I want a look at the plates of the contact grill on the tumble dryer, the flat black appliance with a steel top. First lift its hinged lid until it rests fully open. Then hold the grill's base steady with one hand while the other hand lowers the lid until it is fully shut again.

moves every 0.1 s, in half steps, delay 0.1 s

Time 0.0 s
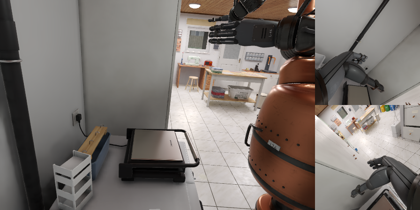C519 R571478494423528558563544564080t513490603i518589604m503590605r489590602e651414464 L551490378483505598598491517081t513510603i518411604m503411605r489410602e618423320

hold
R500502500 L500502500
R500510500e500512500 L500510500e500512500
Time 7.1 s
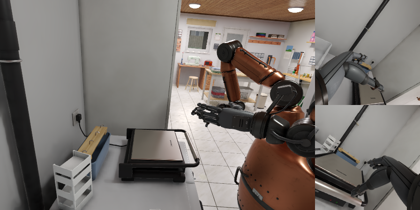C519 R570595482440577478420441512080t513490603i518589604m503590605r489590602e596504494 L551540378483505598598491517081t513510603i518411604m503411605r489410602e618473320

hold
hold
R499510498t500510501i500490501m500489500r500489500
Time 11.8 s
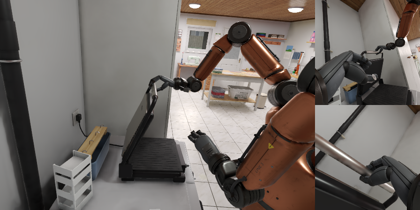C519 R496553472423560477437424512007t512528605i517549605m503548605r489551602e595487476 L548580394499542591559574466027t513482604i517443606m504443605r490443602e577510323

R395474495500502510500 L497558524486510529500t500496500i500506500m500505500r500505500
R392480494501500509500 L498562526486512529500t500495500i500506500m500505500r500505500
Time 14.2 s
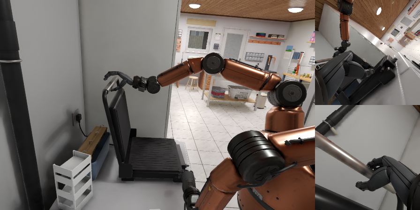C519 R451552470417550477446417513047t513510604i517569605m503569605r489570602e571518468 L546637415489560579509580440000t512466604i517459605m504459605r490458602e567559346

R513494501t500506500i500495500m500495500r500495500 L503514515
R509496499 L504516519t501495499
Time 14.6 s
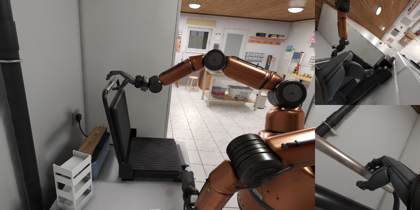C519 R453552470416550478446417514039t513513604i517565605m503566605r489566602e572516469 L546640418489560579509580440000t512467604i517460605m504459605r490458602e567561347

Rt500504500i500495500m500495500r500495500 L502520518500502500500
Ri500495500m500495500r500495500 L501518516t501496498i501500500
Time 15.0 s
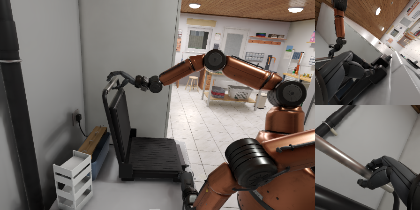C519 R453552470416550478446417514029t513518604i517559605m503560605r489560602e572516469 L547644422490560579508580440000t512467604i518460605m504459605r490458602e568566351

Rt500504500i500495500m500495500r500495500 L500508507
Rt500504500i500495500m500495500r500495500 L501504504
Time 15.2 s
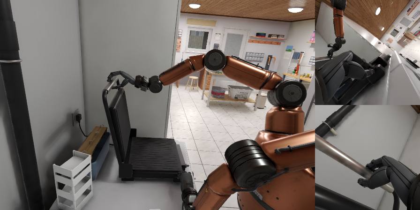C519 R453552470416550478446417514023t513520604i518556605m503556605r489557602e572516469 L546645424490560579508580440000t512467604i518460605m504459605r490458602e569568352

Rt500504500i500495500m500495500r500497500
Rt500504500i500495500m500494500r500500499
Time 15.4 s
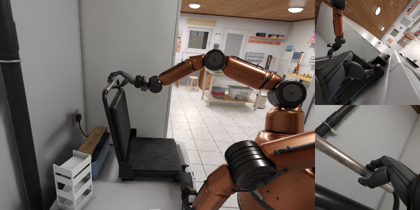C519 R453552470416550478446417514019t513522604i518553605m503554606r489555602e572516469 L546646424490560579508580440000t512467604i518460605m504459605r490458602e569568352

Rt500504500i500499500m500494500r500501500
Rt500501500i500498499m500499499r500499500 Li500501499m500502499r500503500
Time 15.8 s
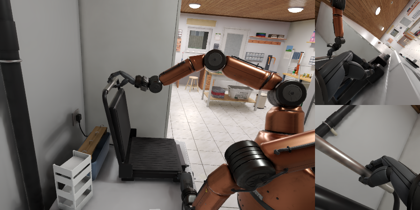C519 R453552470416550478446417514013t513525605i518552606m503550606r489555602e572516469 L546646424490560579508580440000t512467604i518460605m504460605r490458602e569568352

Rt501511497i499491497m500496498r501497499
Rt501510497
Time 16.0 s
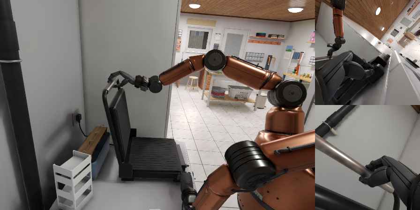C519 R453552470416550478446417514012t513526604i518551606m503550606r489555603e572516469 L546646424490560579508580441000t512467604i518460605m503460605r490461602e569569352

Rt501510497i500491497m500495498
hold
L501506504
Rt501508498i499492498 L501508504
R504498502i499493498m501497499 L499508503
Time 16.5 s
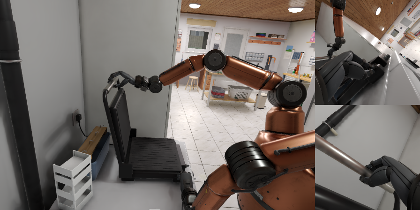C519 R453552470416550478446417514009t512527604i518550605m503549605r490553602e572516469 L546646424490560580508580441000t512467604i519460605m503460605r490462602e569569352

R511496502501500497500
R522494504t502507498
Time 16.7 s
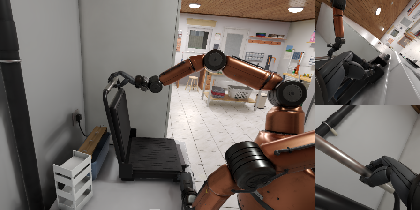C519 R453552470417551478446417514010t512527604i518550606m503549605r490553602e572515469 L546646424490560580508580441000t512467604i519460605m503460605r490462602e569569352

R537492504m500497499r500499500 L501508504
R549492505499500498500e527448504 Lt501496499
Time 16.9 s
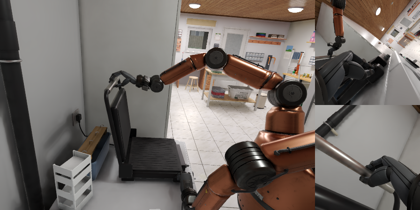C519 R456551470417552478445417513010t513527604i518550606m504549605r490553602e574511470 L546646424490560580508580441000t512467604i519460605m503460605r490462602e569569352

R562492506499500496500
R574492505500500493500
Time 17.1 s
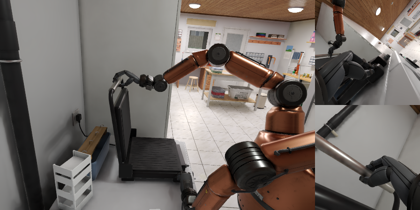C519 R460550470417552478445418514009t513527604i518550606m504549605r490553602e576508470 L546646424490560580508580441000t512467604i519460605m503460605r490462602e569569352

R585494507500500493500 Li499502499
R594498506500500493500
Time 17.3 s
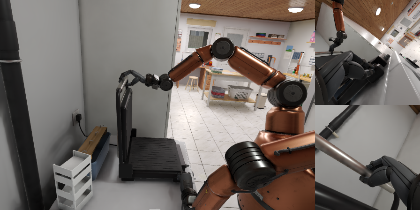C519 R468550470419554478443419514008t513528604i518549605m504548605r490553602e580501471 L546646424490560580508580441000t512467604i519459605m503460605r490462602e569569352

R597504506500500493500
R599510507500500493500
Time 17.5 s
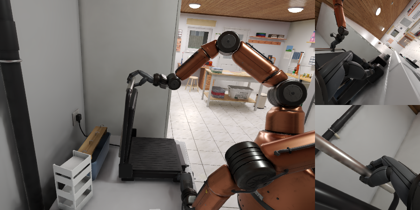C519 R478550471420556479441421514007t513528604i517547605m504547604r490553602e585495473 L546646424490560580508580441000t512467604i518459605m503460605r490462602e569569352

R599514507t501507498i500498499r500499500 L499508506
R598518505500498493500
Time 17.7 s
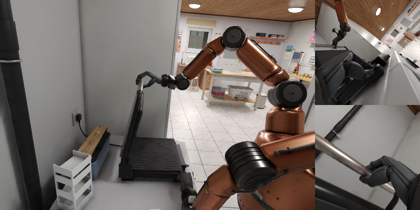C519 R491552472422558479439422514006t513527604i517546604m504546604r490553602e593488475 L546646424490560580508580441000t512467604i518459605m503460605r490462602e569569352

R597524506500498493500
R595530508500500493500r500499500
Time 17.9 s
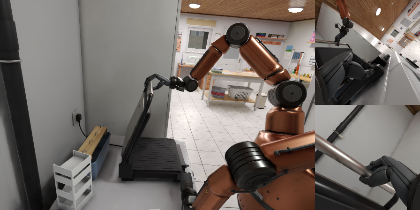C519 R499554472423560479437423513007t512526604i517546604m504546604r490552602e595487476 L546646424490560580508580441000t512467604i518459605m503460605r490462602e569569352

R592536507500500493500i500499500
R589542507500500493500
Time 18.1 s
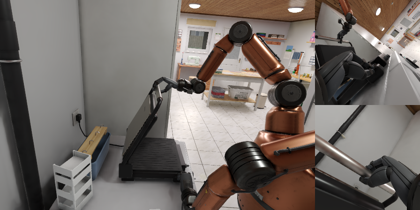C519 R511559473424562479435425514008t512525604i518547604m504546604r490551602e600485478 L546646424490560580508580441000t512467604i518459605m503460605r490462602e569569352

R588548505500498493500
R585556504499498491500r500499500
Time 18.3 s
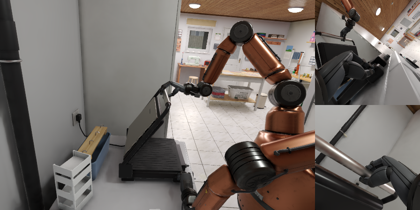C519 R518563473425563479434426514009t512525604i518548605m504547605r490551602e600485479 L546646424490560580508580441000t512467604i518459605m503460605r490462602e569569352

R581562505499500491500t503510497 L499510506
R577566506502500492500
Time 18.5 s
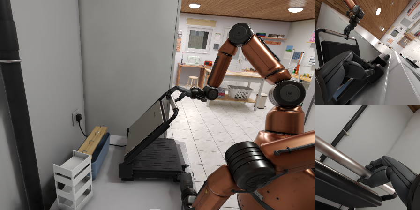C519 R529571474427565479432428513011t511524605i518548605m504548605r490551602e600488483 L546646424490560580508580441000t512467604i518459605m503460605r490462602e569569352

R572572506502498492500
R569578506499498491500i500497499
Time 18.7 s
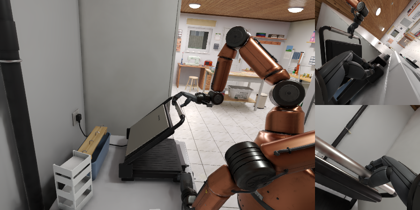C519 R535576474428567479430429513011t512524605i518548605m504548605r490551602e599490484 L546646424490559580508580441000t512467604i518459605m503460605r490462602e569569352

R564580505499500491500e468568527 L498510508
R558586504500500490500
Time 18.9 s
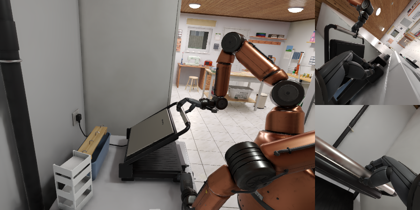C519 R542585475430568479429431513012t512524605i518549605m504549605r490552602e596497488 L546646424490559580508580441000t512467604i518459605m503460605r490462602e569569352

R554590504500500490500
R547592504499500491500t504511497m500496498
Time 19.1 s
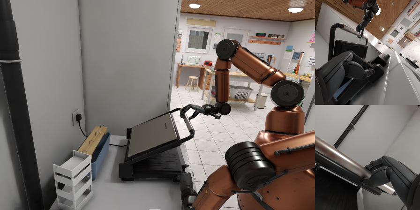C519 R549596475433571479426434513012t512524604i518549605m503549605r490552603e590510493 L546646424490559580508580441000t512467604i518459605m503460605r490462602e569569352

R539592504499500491500
R537592504500500490500
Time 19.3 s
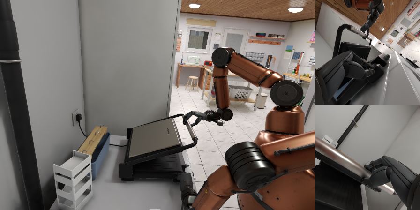C519 R553606475434572479425435513013t512524604i518550605m503549605r490552603e588520495 L546646424490559580508580441000t512467604i518459605m503460605r490462602e569569352

R529584504502500492500
R522574504500500493500
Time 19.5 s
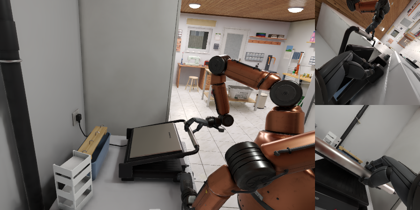C519 R556615476436574479423437513013t512524604i518550606m503550606r490553603e587528497 L546646424490559580508580441000t512467604i518459605m503460605r490462602e569569352

R517562503500500493500
R514552503 Lt501496499
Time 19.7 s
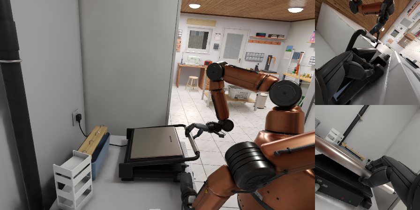C519 R557621476437575479423438512013t513525604i518550606m503550606r490553603e587532498 L546646424490559580508580441000t512467604i518459605m503460605r490462602e569569352

R511540502499500496500
R508532502499500496500t503507498i499496499m500496498
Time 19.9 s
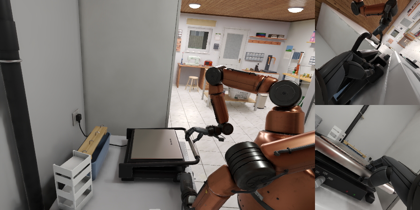C519 R558627476438575480422439512013t513525604i518550606m503550606r490553603e587539498 L546646424490559580508580441000t512467604i518459605m503460605r490462602e569569352

R508520502t501502500i500499500m500498500r500499500
Rt500497500i500501500m500501500r500501500
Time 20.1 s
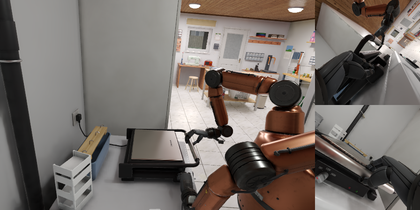C519 R558630476438576480422439512011t514527604i518552606m503550606r490553603e587540498 L546646424490559580508580441000t512466604i518459605m503460605r490462602e569569352

Rt499494501i500502500m500503500r500503500
Rt499492500i500503499m500504499r500504499 L500510507
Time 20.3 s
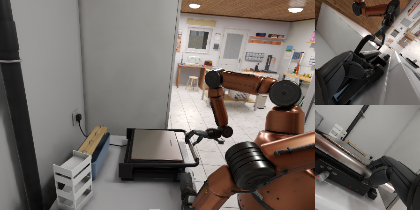C519 R559630476438576480421439512014t513526604i518554607m503552606r490555604e587540498 L546646424490559580508580441000t512466604i518459605m503460605r490462602e569569352

Rt500484500i500515498m500518498r500514498
Rt500487500i499518498m501518498r501514498 Lt501496499
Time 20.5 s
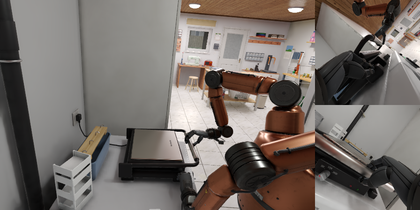C519 R559630476438576480421440512021t513522604i518556606m503555606r489558603e587540498 L546646425490559580508580441000t512466604i518458605m503460605r490462602e569569353

R502502499499500498500i499514498m501515498r500512498
R500502500t500497500i500503500m500504500r500503500 Lt501495499i499505498
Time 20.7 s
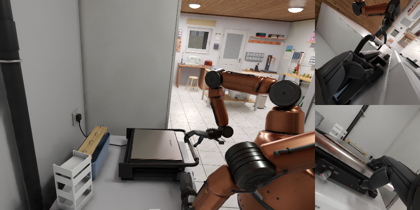C519 R559630476439576480421440512046t513511604i518570605m503569605r490570602e587541498 L546646425490560580508580441000t512466604i518458606m503460605r490462602e569570353

R498502501m500499501
Ri500497501m500497501r500498501 L502508503
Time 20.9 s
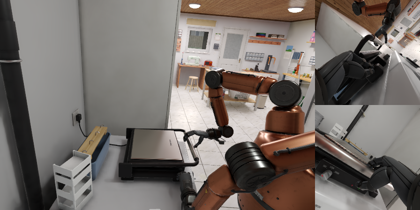C519 R559630476439577479421440513050t513509604i517572604m504572604r490572601e587540498 L546646425490560580508580441000t512465604i518457606m503460605r490462602e569570353

Lm500502500
Rr500499500
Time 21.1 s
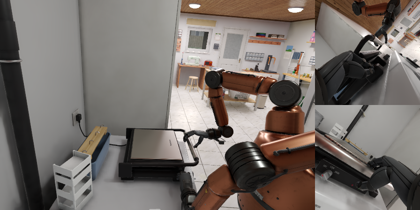C519 R559630476439577479421440513048t513509604i518570605m504570605r490570602e587541498 L546646425489560580508580441000t512465604i518457606m503460605r490462602e569570353

hold
hold
hold
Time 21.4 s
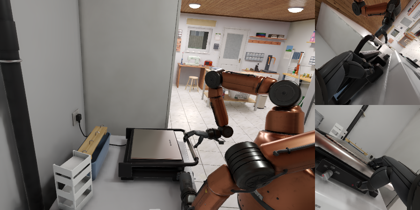C519 R559631476439577479421440513047t513509604i518569605m504569605r490570602e587541498 L546646425489560580508580441000t512465604i518457606m503460606r490462602e569570353

hold
hold
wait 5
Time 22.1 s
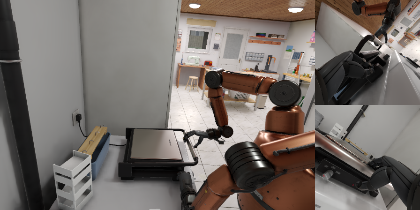C519 R559631476439577479421441513047t513509604i518569605m504569605r490570602e587541498 L546647425489560580508580441000t513465604i518456606m503460606r490462602e569570353

hold
hold
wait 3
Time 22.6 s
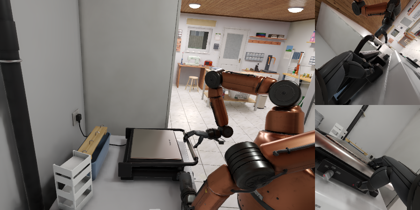C519 R559631476439577479421441513047t513509604i518569605m504569605r490570602e587541498 L546647425489560579508580441000t512465604i518458605m503460606r490462602e570570353

Lt500497499i500502499m500499499r500496500
hold
